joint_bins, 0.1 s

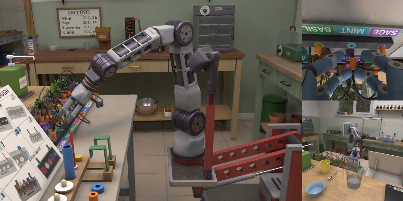R joints -38 4 107 -33 38 -37, 806 290 891, 65 8 -76, -12 99 1, 29, tips 18 -23 147, 18 23 146, -18 9 144, -18 -9 144. Torso joints 77. Base. Camera 437 1382 1295, 3 -95 -30, -100 -2 -2

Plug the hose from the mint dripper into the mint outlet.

129 128 133 125 122 132 60 128 128 128 128 128 128 128 128 128 128 128 128 128 128 128 128
